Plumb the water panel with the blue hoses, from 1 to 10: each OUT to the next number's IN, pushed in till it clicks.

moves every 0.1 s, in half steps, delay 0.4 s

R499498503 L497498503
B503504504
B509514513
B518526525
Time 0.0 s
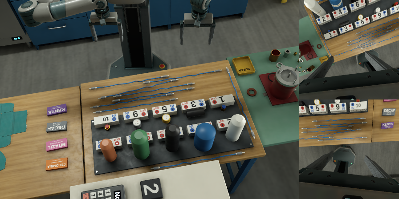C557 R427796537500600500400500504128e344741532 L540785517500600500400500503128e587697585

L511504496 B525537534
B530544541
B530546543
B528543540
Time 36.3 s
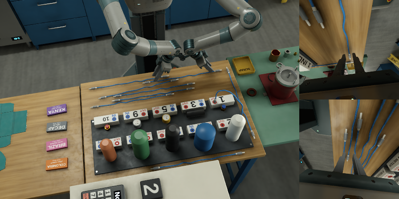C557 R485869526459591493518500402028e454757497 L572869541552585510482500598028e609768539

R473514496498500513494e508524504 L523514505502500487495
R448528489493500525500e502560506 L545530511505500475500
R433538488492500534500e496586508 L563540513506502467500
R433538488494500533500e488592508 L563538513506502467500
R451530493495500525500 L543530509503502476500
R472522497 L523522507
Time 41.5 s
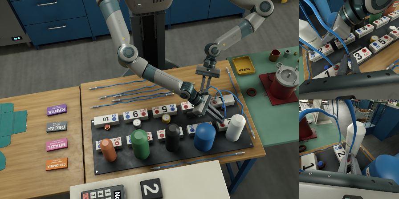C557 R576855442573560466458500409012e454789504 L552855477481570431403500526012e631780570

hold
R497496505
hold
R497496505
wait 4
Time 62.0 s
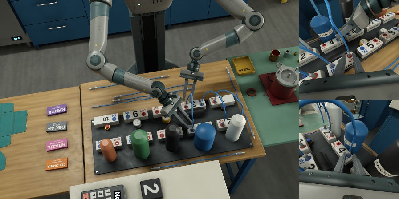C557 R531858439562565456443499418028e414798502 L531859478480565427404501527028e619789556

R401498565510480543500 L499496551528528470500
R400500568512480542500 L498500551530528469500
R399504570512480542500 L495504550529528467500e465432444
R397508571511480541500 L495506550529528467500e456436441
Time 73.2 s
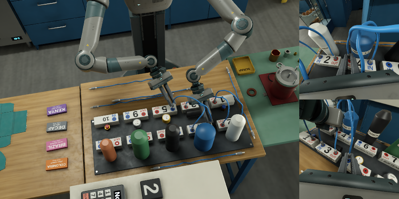C557 R511855469544564437418501443012e398801506 L558855439532565431409500458011e598774531

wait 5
L496498501
hold
hold
hold
hold
R499506503 L501506502499500498500
R497514503499500503500 L501514502
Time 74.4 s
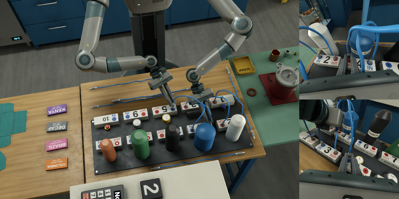C557 R511855469544564437418501443012e398801506 L558855439532564431409500458011e598774531

R497520503 L501518502
R499520503 L499518503
R499520503500500500500 L499520503
R499520503 L499524503500500500500
R499516503502500499500 L499518503
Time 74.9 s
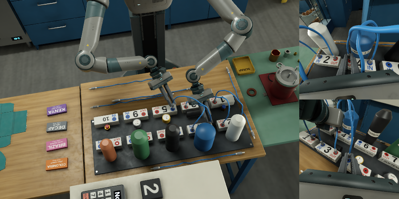C557 R511856469544564437418500443012e398801506 L558856439532564431409500458011e598774531

hold
hold
hold
L501506502502500499500
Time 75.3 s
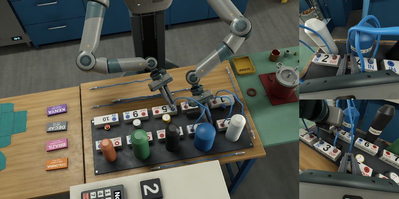C557 R511860469543564437418500443012e398803508 L558860439532565431409500458011e597777532

R499510503 L501510502
R499518503503500503500 L501518504
R499526503e508500498 L501526504502500499500
R497536503506500504500 L502536506504500501500e488512495
R497544503508500506500 L502544506507500502500
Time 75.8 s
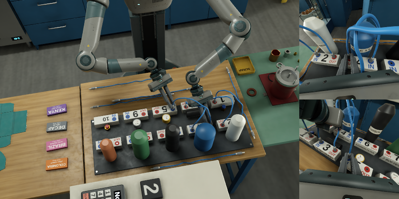C557 R511860469544564437418500443012e398804508 L558861439532565431409500458011e597778532

R497546503510500505500 L502548508509500501500
R495554504511500507500 L503556510511500503500
R495560504 L503562510
R495560504513500508500 L505560509
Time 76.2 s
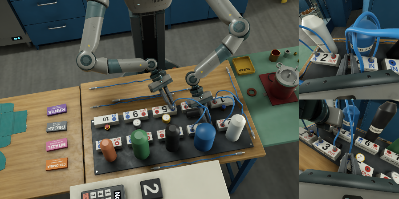C557 R511862469543564437418500443012e398804508 L558862439532564431409500458011e596779531

R495558504 L505556509
R495542504511500507500 L504544507
R497524503508500506500 L502526506507500502500
R499510503506500504500 L501510504504500501500
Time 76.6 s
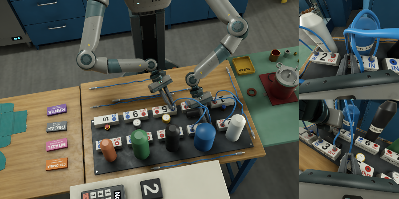C557 R511863469544563436418500443012e399805508 L558864439532564431409500458011e595780531

R501498502503500503500 L501498502500500500500e502494499
R501492502501500502500 L500492500e499490496
L500490500
hold
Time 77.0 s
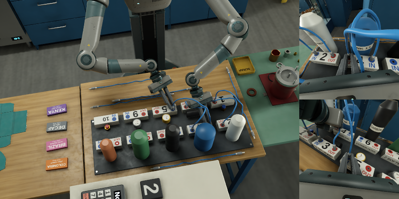C557 R511864469544563437418500443012e399806509 L558864439532564430409500458012e595780531

hold
L501490502497500499500
hold
hold
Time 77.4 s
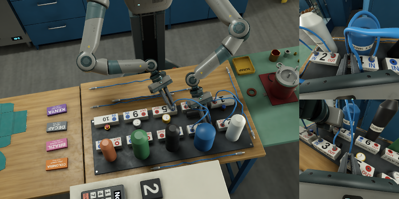C557 R511864469544564437418500443012e398806509 L558864439532565431409500458012e596779531

hold
R501492502500500500516 L500490500497500499517
hold
hold
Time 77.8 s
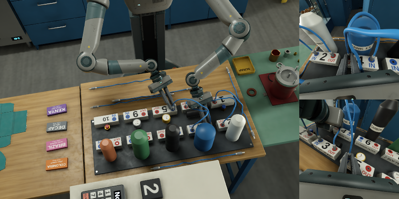C557 R511864469544564437418500443012e398805509 L558864439532565431409500458012e596779531

L499506504
R496496506 L495496510
R487484517 L486480528
R475470533501498502500e480482496 L476456550
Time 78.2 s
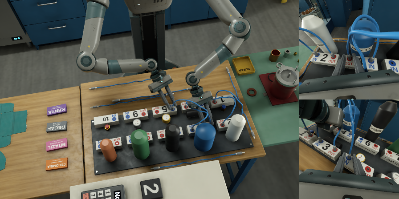C557 R511862469544564437418500443028e398805509 L558862439532564430409500458029e596778531

R462458546501496504500e468472493 L465432574
R452456553503494510500 L455416590e523460505
R448462553506490517500 L453406601e520454502
R446470549509486522500 L450404606
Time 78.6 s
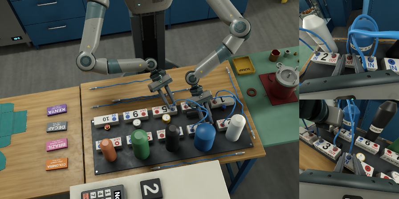C557 R510862470544564437418500443028e398805509 L557861441532564431409500458029e596778532

R446476542510482526500 L451402608
R445482539512482530500 L453406608507506496500e505456496
R443488537512480530500 L458414604516516491500e507440496
R440492536512480530500 L462428598525526486500e510430497
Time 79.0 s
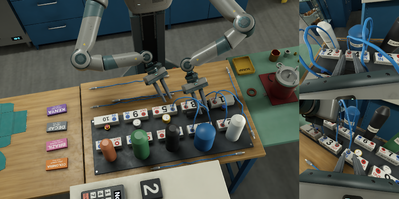C557 R503855478542568440420496440028e392800507 L551848455532564430409500458029e600772533

R438496535512480530500 L468446590531530484500e510434499
R438498530512480530500 L471464581532534483500e506440500
R440504528512482530500 L474478576534536483500
R440506523514482529500 L476490569536536482500
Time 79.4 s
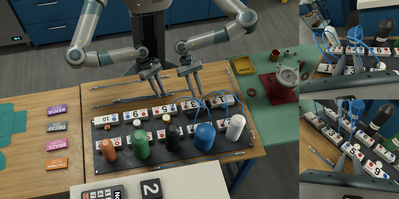C557 R495853484537577448428489431028e388790504 L544834471530566431407504463029e602765533

R442510523514482529500 L477500566536536482500
R441510519514480529500 L475510560535536485500
R440512517511480528500e490458495 L478518555535536485500
R442514515511480528500 L479526551535536485500
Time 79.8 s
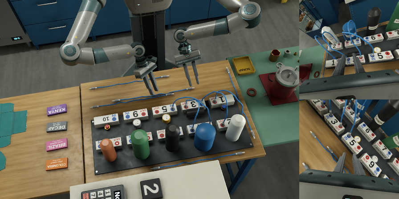C557 R485853489529586457438483423028e384781503 L539828484525575438403518483029e604755533

R444516514511480528500 L481532546534538483500
R445518511513482527500 L482538542534538483500e476488485
R446516509511482528500 L483544537534538483500e476492483
R448518508512480530500 L484548535534536483500e468496479
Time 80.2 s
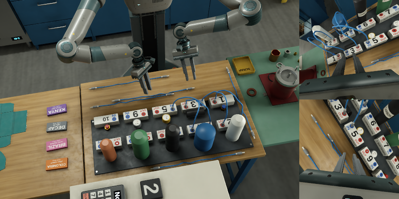C557 R476855492519592466450479416028e381775502 L536830493521584449404528507029e603750532

R450516508512480530500 L485550530534536483500
R452516507514480529500 L486550528535536485500
R451516505513480527500 L487552525535538485500
R453516505511480528500 L488552523533538485500
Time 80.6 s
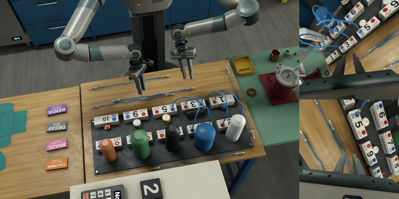C557 R467858493508596474462479410028e381770501 L533836500520590461411534532029e600748530

R455516504511480528500 L488552521532538483500
R457514503511480528500 L488550516532538483500
R459514503511480528500 L490548514532538483500
R461512502511480528500e534486487 L492546513532536483500
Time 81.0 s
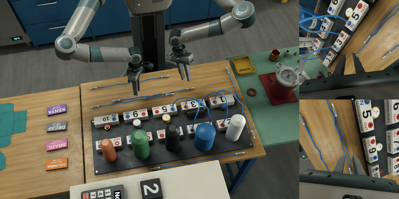C557 R459861494496598481476480405028e382767500 L531845504522594474424533555029e594748527

R463512502511480528500 L492544513532536483500
R465510503511480528500 L491542511532536483500
R467510502512480530500 L493540511532538483500
R469510502511480528500 L494536508532538483500
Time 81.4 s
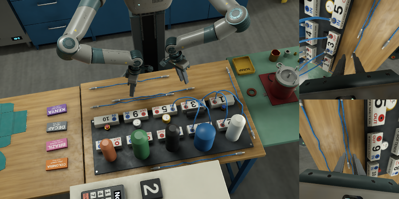C557 R452863494483598486490484402028e385765499 L529853506527595486440528575029e587751523

R473510500511480528500 L494534508532536483500
R475510502510480526500 L494532506531534484500
R477510501509482522500 L496530506527530487500
R480510502508486518500 L496528506522524489500e454520488
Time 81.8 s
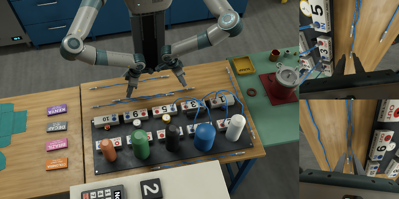C557 R447865494469595490503490401028e391763497 L528860507535594497460518590029e579755519

R484512503506492513500 L497528505515518493500
R489512504503494510500 L497522505509512495500
R492508502
hold
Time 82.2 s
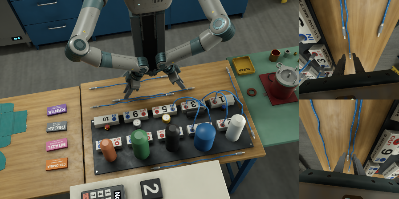C557 R443867494458590491514497401028e397764495 L527865508543590506478505597029e570759516

R501500502500500500500
L501500502
hold
R501498502
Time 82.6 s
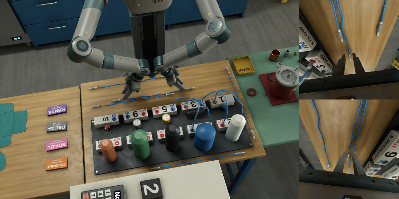C557 R441869494454588492518500402028e400765495 L526869509546588508484500599029e565761515

hold
hold
hold
hold
L503498503
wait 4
R475510502498502513495
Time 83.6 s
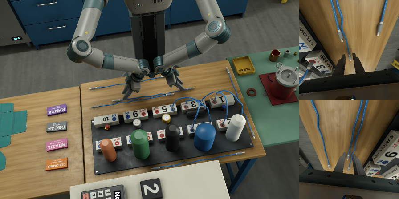C557 R441869494454588492518500402028e400765495 L527869509546588507485500599029e565762515

R449520499495502525500
R432528497494502533500
R432526492492502534500 L505502503499500498494
R452522494 L525516507502498487500
R473516500496500514500 L549530509505494475500
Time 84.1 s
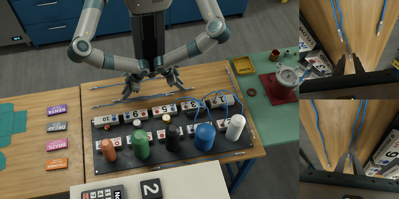C557 R439870494451587492517500401023e400766495 L527869509546588507485500599029e565762515

R488510508 L563540513506494467500
R494506514 L566538515504494467500
R498508513e506504500 L548530512503496476500
R499512511 L528522508e489536504
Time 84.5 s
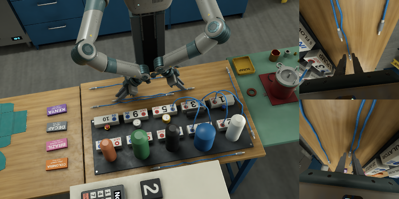C557 R429875493438578490516500401023e404770495 L529870509549587508484500599023e564762515

R500510506 Le499526504
hold
hold
R500508506504500499477 L503502501500500500478
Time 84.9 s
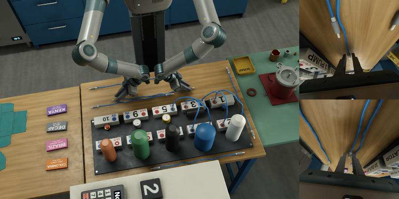C557 R428876495437576489516500401023e405772495 L538876511562578512481500598023e560769515

hold
hold
hold
hold
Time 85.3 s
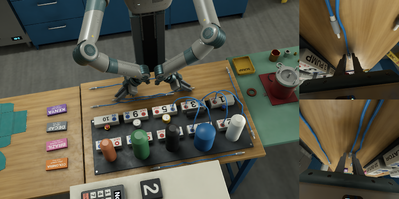C557 R428876495436576488516498401021e405772495 L538877511563577512481500598023e560772515

hold
R504492499505502496500 L499490504495498504500
R510474491508504491500 L496478508490494509500
R519454475512508484500 L491470511482490516500
R529438461511510475500 L485468513476486523500
R538434454514514470500 L482474514471482526500
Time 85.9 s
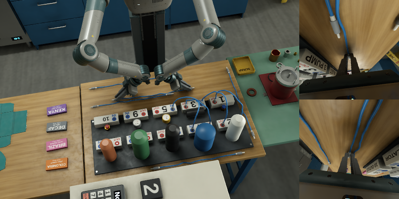C557 R428876494436576488516498401012e406772495 L538877511563576513480500598012e560772515

R545434450514516466500 L479478513467480529500
R551438448516518463500 L478480511468480531500
R556438446513518462500 L476480512468480531500
R564440446511518461500e472470505 L474478510467480534500
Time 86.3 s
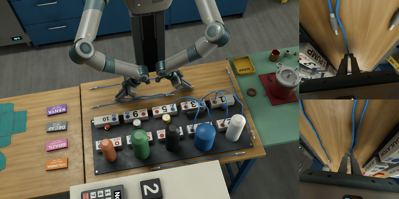C557 R430871491441581494513502401012e401767495 L537874512557581509476506597012e566768516

R571442446509518462500e484476503 L471476509467480534500e563488526
R578446448507518462500 L468476506467480534500
R583450450506518460500 L465476503469480533500
R587456451502518460500 L463476502469480533500
